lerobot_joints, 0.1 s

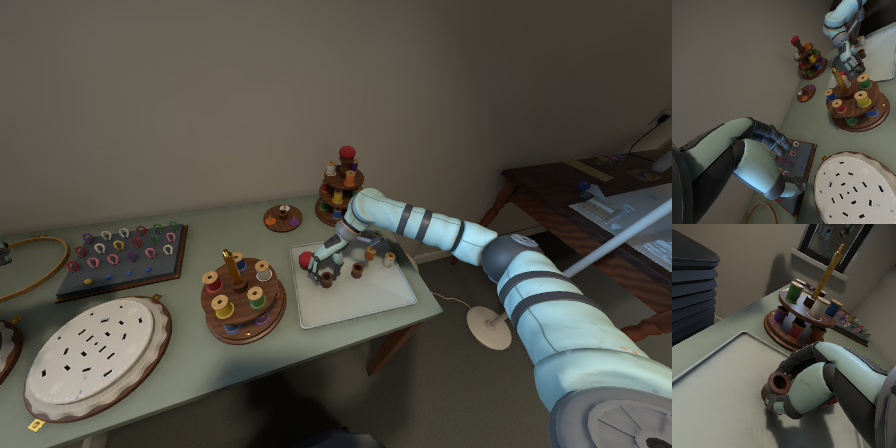R joints 64 56 -53 90 135 -83 -17, 487 -147 28, -34 5 -94, 13 99 0, 22, tips 13 22 104, 20 57 105, 5 56 105. L joints 75 108 -43 122 129 -67 23, 466 294 272, 0 -1 -100, -82 57 0, 39, tips 12 -13 104, 20 -65 105, 5 -65 105. Torso joints 148. Base. Head -20 31. Camera 211 -30 520, 64 -29 -71, -33 -94 9
{"right_j1.pos": 63.7, "right_j2.pos": 56.3, "right_j3.pos": -53.2, "right_j4.pos": 90.1, "right_j5.pos": 134.7, "right_j6.pos": -82.5, "right_j7.pos": -17.5, "right_grip.pos": 27, "right_thumb_x.pos": 13.0, "right_thumb_y.pos": 21.9, "right_thumb_z.pos": 103.8, "right_index_x.pos": 20.0, "right_index_y.pos": 56.7, "right_index_z.pos": 105.1, "right_middle_x.pos": 4.9, "right_middle_y.pos": 55.9, "right_middle_z.pos": 104.5, "left_j1.pos": 74.8, "left_j2.pos": 108.3, "left_j3.pos": -43.1, "left_j4.pos": 122.1, "left_j5.pos": 129.0, "left_j6.pos": -67.1, "left_j7.pos": 23.3, "left_grip.pos": 48, "left_thumb_x.pos": 12.4, "left_thumb_y.pos": -13.5, "left_thumb_z.pos": 104.2, "left_index_x.pos": 20.1, "left_index_y.pos": -65.0, "left_index_z.pos": 105.4, "left_middle_x.pos": 5.4, "left_middle_y.pos": -64.9, "left_middle_z.pos": 105.2, "t1.pos": 148.2, "forward.pos": 0.0, "left.pos": 0.0, "turn_left.pos": 0.0, "pan.pos": -19.8, "tilt.pos": 31.3}

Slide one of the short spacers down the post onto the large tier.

{"right_j1.pos": 63.7, "right_j2.pos": 56.3, "right_j3.pos": -53.2, "right_j4.pos": 90.1, "right_j5.pos": 134.7, "right_j6.pos": -82.5, "right_j7.pos": -17.5, "right_grip.pos": 9, "right_thumb_x.pos": 13.9, "right_thumb_y.pos": 36.2, "right_thumb_z.pos": 99.9, "right_index_x.pos": 19.0, "right_index_y.pos": 49.0, "right_index_z.pos": 103.2, "right_middle_x.pos": 5.1, "right_middle_y.pos": 49.6, "right_middle_z.pos": 102.0, "left_j1.pos": 74.8, "left_j2.pos": 108.3, "left_j3.pos": -43.1, "left_j4.pos": 122.1, "left_j5.pos": 129.0, "left_j6.pos": -67.0, "left_j7.pos": 23.3, "left_grip.pos": 49, "left_thumb_x.pos": 12.5, "left_thumb_y.pos": -13.5, "left_thumb_z.pos": 104.2, "left_index_x.pos": 20.1, "left_index_y.pos": -65.6, "left_index_z.pos": 105.4, "left_middle_x.pos": 5.4, "left_middle_y.pos": -64.6, "left_middle_z.pos": 105.1, "t1.pos": 148.2, "forward.pos": 0.0, "left.pos": -0.1, "turn_left.pos": 0.0, "pan.pos": -19.8, "tilt.pos": 31.3}
